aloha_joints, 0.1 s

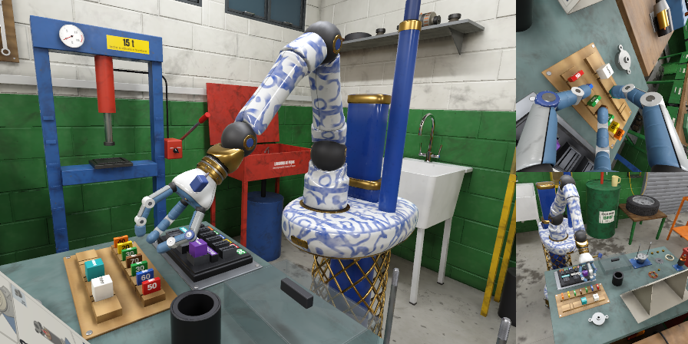R joints -25 26 -22 116 9 -7 66, 646 29 99, 73 -7 -68, 25 -90 36, 36, tips 0 -27 146, 21 13 146, -22 14 146. Torso joints 524. Base. Camera 864 528 335, -67 -71 -21, -73 68 3
[-0.440, 0.450, -0.387, 2.031, 0.155, -0.121, 1.143, 0.26, 0.000, -0.027, 0.146, 0.021, 0.013, 0.146, -0.022, 0.014, 0.146, 0.524, 0.000, 0.000, 0.000]

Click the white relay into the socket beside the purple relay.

[-0.356, 0.548, -0.325, 1.864, 0.141, -0.046, 1.148, 0.28, 0.000, -0.027, 0.147, 0.023, 0.013, 0.146, -0.024, 0.014, 0.147, 0.524, 0.000, 0.000, 0.000]
